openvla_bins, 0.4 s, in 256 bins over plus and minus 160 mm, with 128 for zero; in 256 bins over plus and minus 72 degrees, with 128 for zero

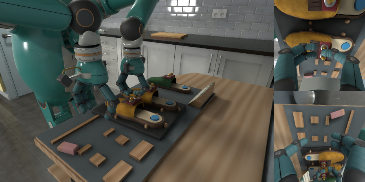R -106 58 462, 2 90 43, -83 -23 51, 60, tips 0 -39 138, 12 38 139, -12 38 139. L -15 17 645, 1 91 42, 84 22 -50, 11, tips 0 13 124, 12 -15 131, -12 -14 130. Base. Camera 1192, 0 -90 -43

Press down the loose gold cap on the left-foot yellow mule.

128 128 128 128 128 128 121 128 128 128 128 128 128 128 128 128 128 124 126 128 128 128 61 128 139 131 128 120 128 128 120 128 128 128 128
